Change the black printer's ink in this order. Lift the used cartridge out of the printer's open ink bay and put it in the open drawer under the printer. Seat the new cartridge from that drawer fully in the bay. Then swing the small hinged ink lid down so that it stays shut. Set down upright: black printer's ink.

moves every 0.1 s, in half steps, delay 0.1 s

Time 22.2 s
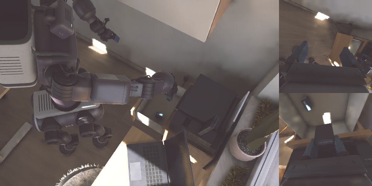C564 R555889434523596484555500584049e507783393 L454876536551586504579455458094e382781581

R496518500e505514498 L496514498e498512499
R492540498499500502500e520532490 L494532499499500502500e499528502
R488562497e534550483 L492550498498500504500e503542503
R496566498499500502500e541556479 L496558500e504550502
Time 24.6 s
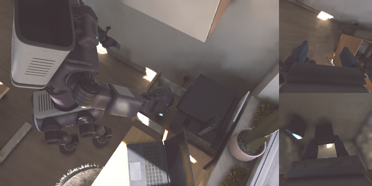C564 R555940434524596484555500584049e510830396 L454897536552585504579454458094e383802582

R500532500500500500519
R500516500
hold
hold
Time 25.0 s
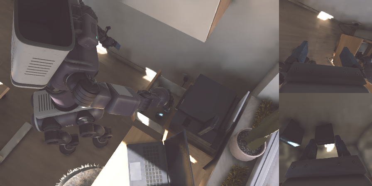C564 R555944433523596484555500584068e505834400 L454897536552585504579454458094e383802582

hold
hold
hold
hold
R498478499500504500500
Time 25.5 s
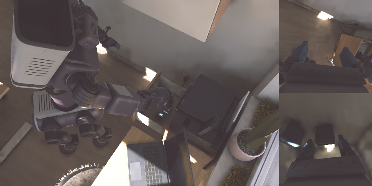C564 R555944433523596484555500584068e505834400 L454897536552585504579454458094e383802582

R495458496500512500497
R493454490498524499500
R484470488498534499500
R482480487498538499500
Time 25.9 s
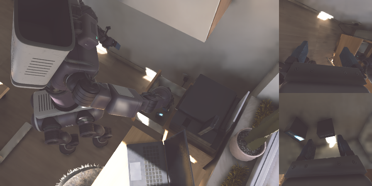C564 R553937432522596480567500574065e513827393 L454897536552585504579454458094e383802582

R484484486500540500500
R486486487499540502500
R485490489499540502500
R484490488498540499500
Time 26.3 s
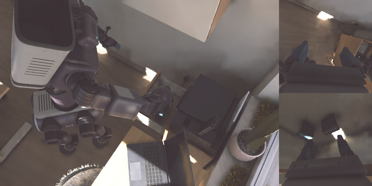C564 R550934430515596475585501552065e514826390 L454897536552585504579454458094e383802582

R484490488498540499500
R485488491500538500500
R483490490500538500500
R484488488500540500500
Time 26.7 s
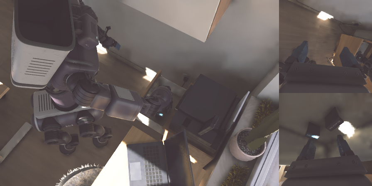C564 R546931428508595471596500527065e515825387 L454897536552585504579454458094e383802582

R485488489498540499500
R485490491497540501500
R483490490499540502500
R484490488500538500500
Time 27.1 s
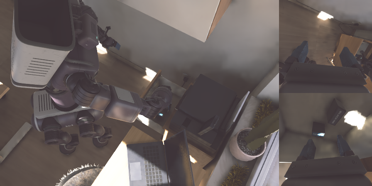C564 R543929425499595469600501498065e516825384 L454897536552585504579454458094e383802582

R484488488500538500500
R483490490498540499500
R485490489498538499500
R485492493500532500500
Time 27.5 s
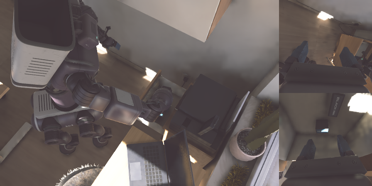C564 R540927423491595470595500470065e516825379 L454897536552585504579454458094e383802582

R491492496500524500500
R495496497500514500500
hold
hold
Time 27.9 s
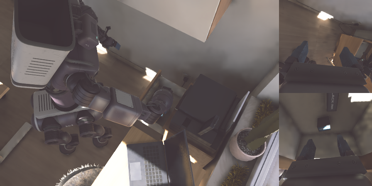C564 R538926422488595472591500459065e516824377 L454897536552585504579454458094e383802582

hold
R496518494
R493538490
R489556486499500502500
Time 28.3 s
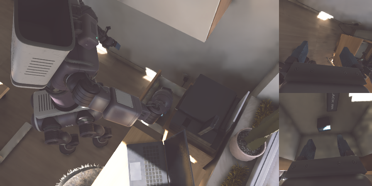C564 R537930421487595472591500459065e514827378 L454897536552585504579455458094e383802582

R491556485500502500500
R491550487
R494540489
R497534492
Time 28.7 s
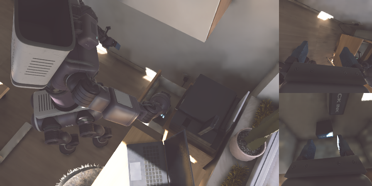C564 R536940419487595472591500459065e509833382 L454897536552585504579454458094e383802582

R496528494
R499516497
hold
hold
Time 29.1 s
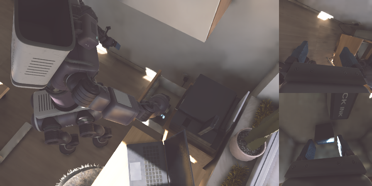C564 R535944418487595472591500459065e507835385 L454897536552585504579454458094e383802582

R500500500500500500460
R500500500500500500460
R500500500500500500460
hold
R501500498500500500460
R500500500500500500460
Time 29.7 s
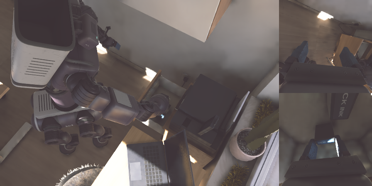C564 R535944418487595472591500459049e507835385 L454897536552585504579454458094e383802582

R500500500500500500490
R500500500500500500490
R500500500500500500490
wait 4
R502478505
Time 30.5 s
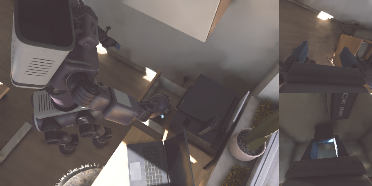C564 R535944418487595472591500459049e507835385 L454897536552585504579454458094e383802582

R505454509
R509426513
R509414515499496502500
R516416508499482502500
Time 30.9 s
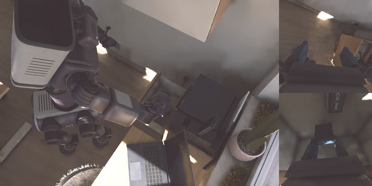C564 R537931420488595472592500460049e514827377 L454897536552585504579454458094e383802582

R522430495499470502500
R525446485500464500500
R524454482500462500500
R517450482500462500500e525452474
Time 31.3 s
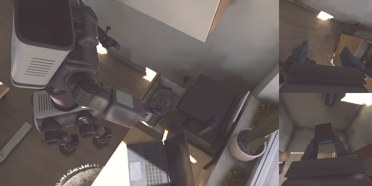C564 R541918418495595469599500483049e520818371 L454897536552585504579454458094e383802582

R512440484500462500500
R507422485499462502500
R500412487499462502500
R498402490500462500500
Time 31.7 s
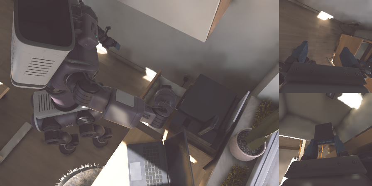C564 R543903415503595469599500511049e525805364 L454897536552585504579454458094e383802582

R495402491500462500500
R497400492499462502500
R496404489499462502500
R497418492499468502500
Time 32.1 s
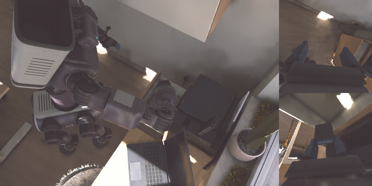C564 R542882413512595471593500538049e528790355 L454897536552585504579454458094e383802582

R498438495500476500500
R499468497500488500500
hold
R501500498e503494503
